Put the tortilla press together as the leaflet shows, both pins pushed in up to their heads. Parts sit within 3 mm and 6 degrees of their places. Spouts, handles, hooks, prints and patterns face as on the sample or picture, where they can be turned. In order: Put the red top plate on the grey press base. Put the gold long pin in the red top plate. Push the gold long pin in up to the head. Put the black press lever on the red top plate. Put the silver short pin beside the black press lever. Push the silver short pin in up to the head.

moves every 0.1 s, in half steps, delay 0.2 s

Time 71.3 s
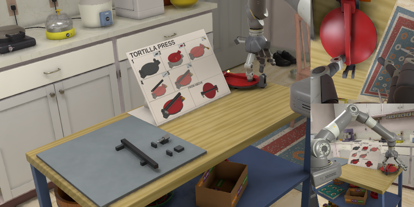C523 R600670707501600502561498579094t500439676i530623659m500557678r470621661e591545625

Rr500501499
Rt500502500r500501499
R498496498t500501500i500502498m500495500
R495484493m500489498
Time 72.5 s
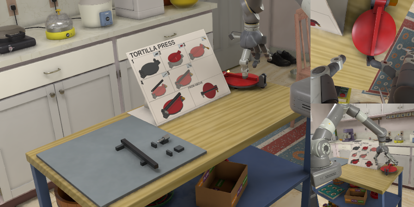C523 R590658687501600503558497582068t500439676i530622659m500530661r470623658e589531608

R446482406500448498500t500508500m500498500r500502498e517460430
R442486406500446498500t500504500i500503497r500502498e520464440
R440492409500446500500t500503500e522470448
R436496409500446500500t500498500
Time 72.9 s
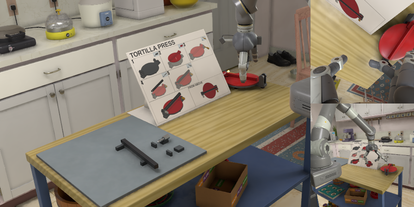C523 R578654666501600504526496596058t500445676i530621660m500527660r470622659e593521591

R432496412500446500500t500496500m500499500
R431500414500446500500t500487500m500498499
R429502417500448500500t500498501i500501499m500489495r500500499
R427504419500448500500t500511501i500497502m500481491r500496503
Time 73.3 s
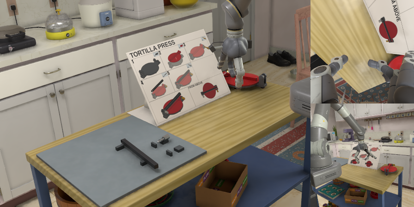C523 R564653646499600505484495599056t500445676i530621660m500525660r470622660e597515580

R427506417500446502500t500520500i500494505m500480490r500493505
R427506419500446502500i500493505m500487494r500494505
R426506421500446502500t500512498i500495503m500495498r500496503
R424506422500448502500t500477500i500500499m500520510r500503498
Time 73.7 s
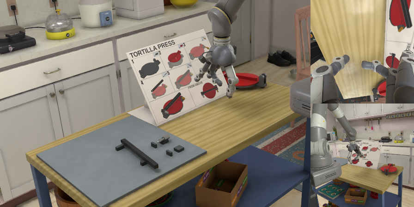C523 R548654627497600505446494584029t500453677i530614666m500506651r470612667e598514574

R424506420500448502500t500478500i500514489r500514488
R424506422500446502500t500477501
R424508424500446502500t500485499r500510491e471514483
R422508424500446502500t500488500
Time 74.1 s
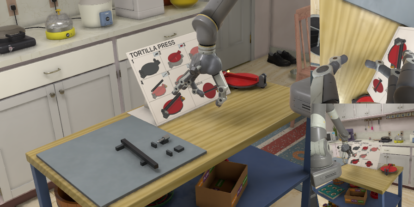C523 R531655610494600504417493555055t500442676i530619662m500520659r470617664e594515571

R422508422499446504500
R423508426499448504500t500498499
R421508428498448502500t500505499
R419510427500446502500t500510499
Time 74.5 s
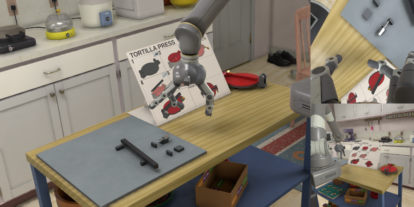C523 R514657593492600502402492516073t500427677i530625657m500524660r470619662e587519567

R419510427499446504500t500513500
R421510428499448504500t500513500
R421510430498450502500t500511500
R419512427498456502500t500508500e451546486
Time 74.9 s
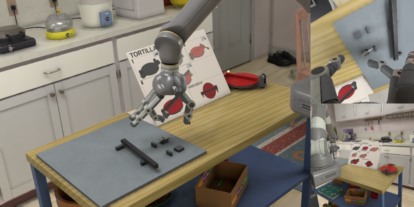C523 R496659576491600498404491475063t500438676i530625657m500524660r470619662e578526567

R421514430498466502500t500504500
R432514436498482502500t500501500
R445516449t500498500
R464518468t500495500
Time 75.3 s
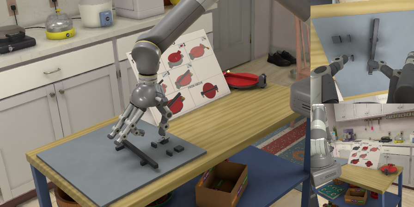C523 R478662560492600494415490447054t500447676i530625657m500524660r470619662e567536564

R481518483t500488501m500499500
R493510495t500496501i500498502m500489495r500503497
Rt500509501i500494505m500481491r500499500
R502498500500500502500t500518500i500491508m500479489r500496503
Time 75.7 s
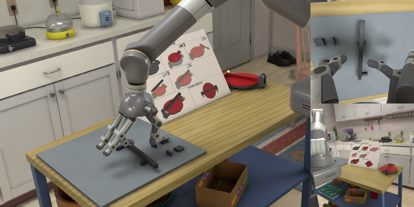C523 R471666554491599494416490447060t500440676i530625657m500523660r470619662e561544560

Rt500517499i500492507m500487493r500495504
Rt500513498i500492506m500495498r500496503
R500500502t500508499i500492506m500501502r500497502
Ri500494504
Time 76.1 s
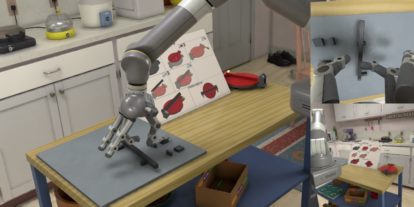C523 R471666554491599494416489447024t500455676i530616664m500503649r470611668e561544560

Rt500492499i500507494m500515510r500507494
Rt500514487i500516487m500517509r500516487
R500502500t500511485m500518507
R500510502
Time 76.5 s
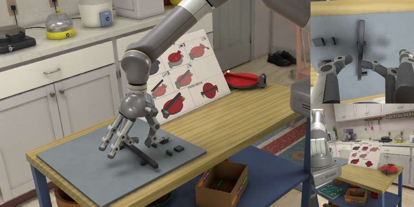C523 R471666554490599494416489447028t500458674i530612667m500510656r470612667e561544560

R500522502t500505492
R500532502
R500536502t500502497m500501500
R500532502
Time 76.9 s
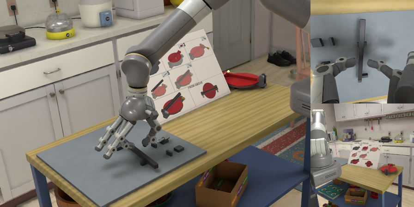C523 R471669554491599494416489447028t500472660i530624657m500524660r470624657e560545561

R500524500
R502512500
R502504500
hold
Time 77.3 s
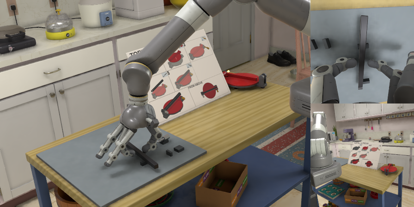C523 R471676554491599494416489447027t500473658i530624657m500524660r470625657e558548561

hold
Rt500504500m500495500
hold
Rt500504500m500495500
Rt500504500m500495500
